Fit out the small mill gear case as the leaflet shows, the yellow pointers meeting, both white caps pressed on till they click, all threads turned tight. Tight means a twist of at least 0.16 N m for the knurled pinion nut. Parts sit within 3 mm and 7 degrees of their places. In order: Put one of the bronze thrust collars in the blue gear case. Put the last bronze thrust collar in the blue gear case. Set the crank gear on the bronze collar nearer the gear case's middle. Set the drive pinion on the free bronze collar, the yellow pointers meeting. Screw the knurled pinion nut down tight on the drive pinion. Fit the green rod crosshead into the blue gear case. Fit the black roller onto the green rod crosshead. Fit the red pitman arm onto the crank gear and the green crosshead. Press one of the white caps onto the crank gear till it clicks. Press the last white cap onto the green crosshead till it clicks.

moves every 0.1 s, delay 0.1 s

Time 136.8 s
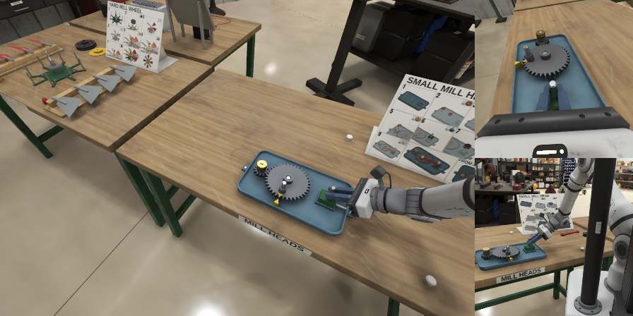C549 R572653343436557552563500577013e581544267 E565549

R500504500
hold
hold
hold
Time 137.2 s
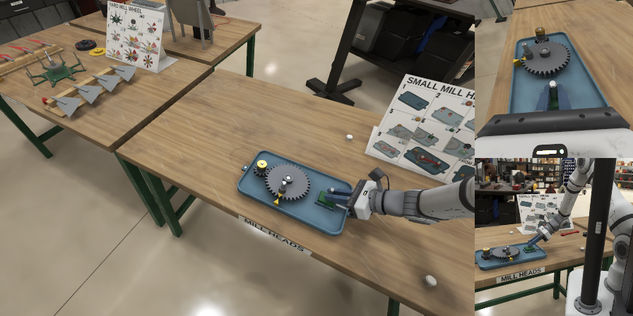C549 R572655343436557552564500577013e582545268 E565549

R500500500500500500512
hold
hold
hold
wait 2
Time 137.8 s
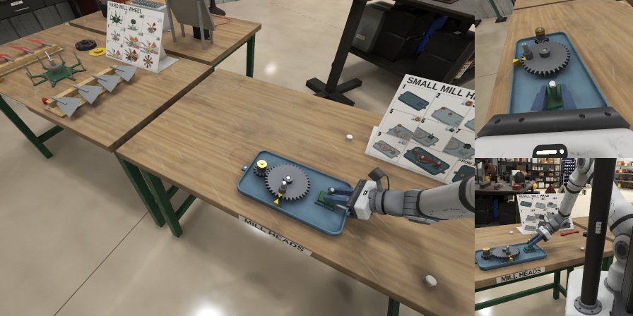C549 R572655343436557552564500577025e582545268 E565549

R500494499
R500484499
R502475499501501500500
R505471498500502500500
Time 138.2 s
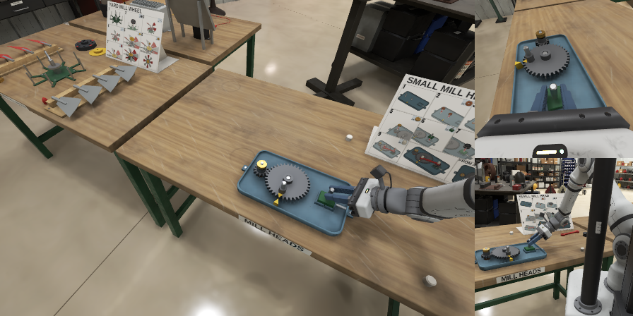C549 R572651343436557552564500577025e581543267 E565549

R512476496500504500500
R520486494500507500500
R529496491500510501500
R538503488500513501500
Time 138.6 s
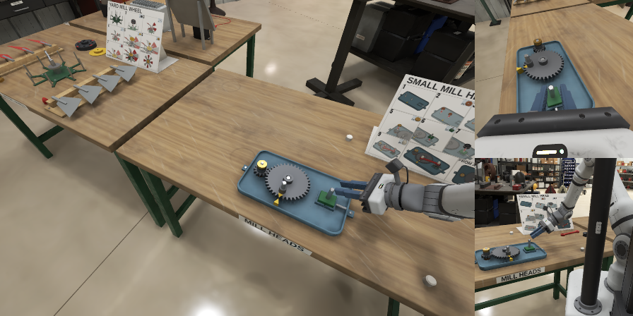C549 R578643341441557557569500572025e580538260 E565549

R544507485500515500540
R547509483500516500540
R548509483499517500540
R549509482499517500540
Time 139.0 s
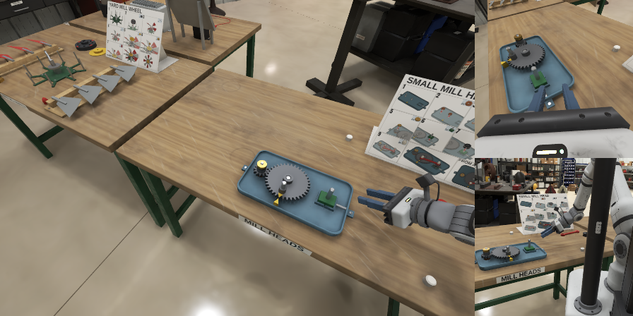C549 R596646334454556568583501556038e586537255 E565549

R549507482500517499534
R548507482500517499500
R548506482500517500500
R549506482499517500500
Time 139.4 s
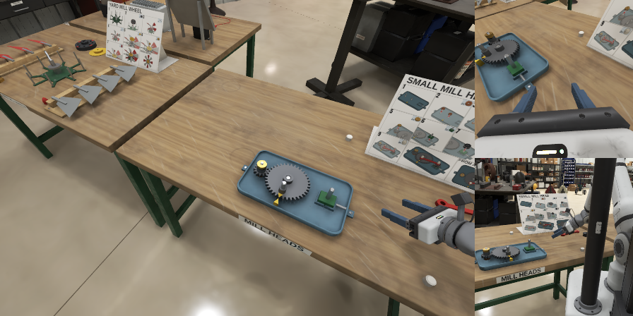C549 R616649327472557577594501534074e593538249 E565549

R550505482499517500500
R550504482500517499500
R550504482500517499500
R550504482500517500500
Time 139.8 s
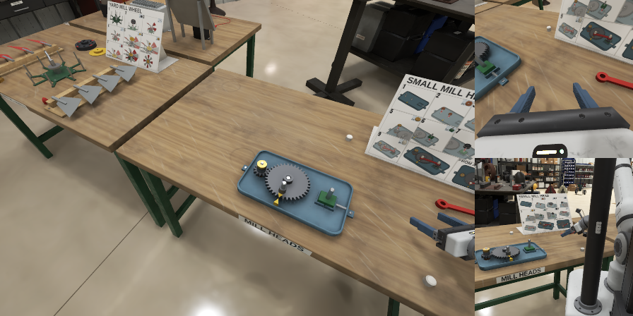C549 R636651319491557582599501511076e599539244 E565549

R550503482500517500500
R550502481500518499500
R550502481499518499500
R551502481499517500500
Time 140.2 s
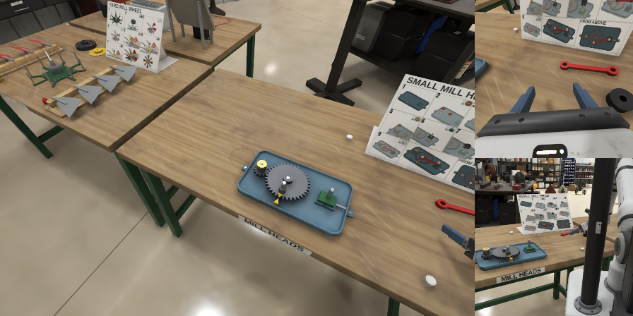C549 R657653311511557581599500486076e605541240 E565549

R550502483500516500500
R548501483500516499500
R542501485500515499500
R536499487500512499500
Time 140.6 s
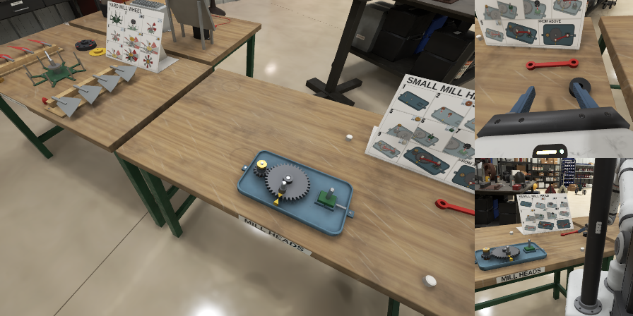C549 R677654303529557576593500464076e610544236 E565549

R529500489500510500500
R523500491500508500500
R514500495500505500500
R507499498
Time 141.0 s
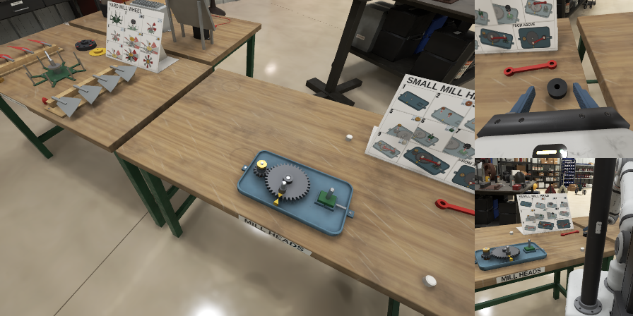C549 R688654299539557572588500452076e613546235 E565549

R502499499
hold
hold
R501506503
R502512507500501500500
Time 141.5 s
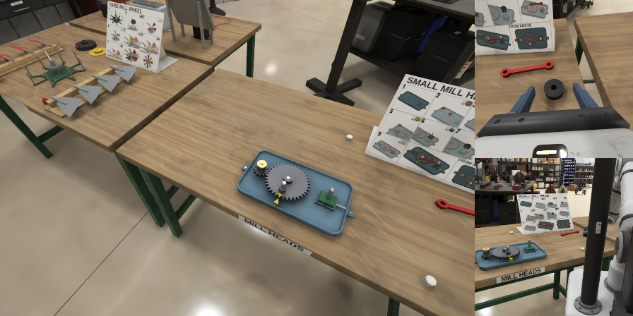C549 R689654298540557572587500451076e613546235 E565549

R504517510
R504518511
R504516509
R504514508
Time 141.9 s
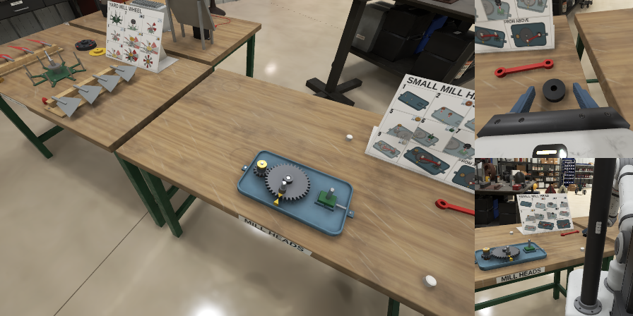C549 R691660302540557571587500451076e616551238 E565549

R504510506
R502508504
R501504502
hold
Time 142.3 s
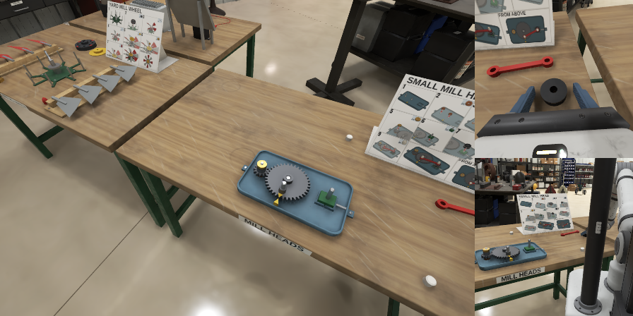C549 R692665304540557571587500451076e619555240 E565549

hold
hold
R500500500500500499464
hold
R499500500500500500500
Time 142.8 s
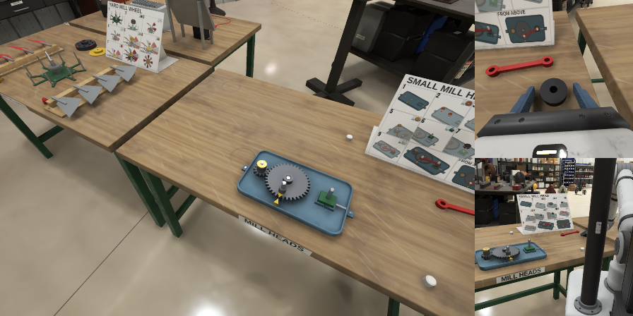C549 R692665305541557571587500450076e619556241 E565549

hold
R500499500
hold
hold
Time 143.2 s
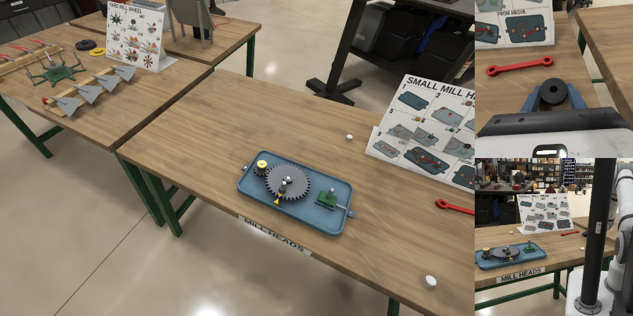C549 R692665305541557571587500450051e619556241 E565549

hold
R498494501
R496484502500500501500
R488474504499500502500
R478469507497501504500
